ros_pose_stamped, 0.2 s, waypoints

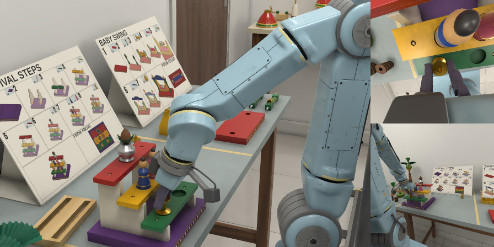R 332 119 94, 35 -1 -94, -1 -100 0, 26. Camera -41 933 617, 34 -86 -37, -93 -37 0
pose: {position: {x: 0.3315, y: 0.1194, z: 0.0940}, orientation: {x: 0.984, y: -0.003, z: 0.178, w: 0.003}}
gripper: {position: 0.0263}

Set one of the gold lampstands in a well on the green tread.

pose: {position: {x: 0.3314, y: 0.1193, z: 0.0933}, orientation: {x: 0.984, y: -0.003, z: 0.178, w: 0.003}}
gripper: {position: 0.0375}
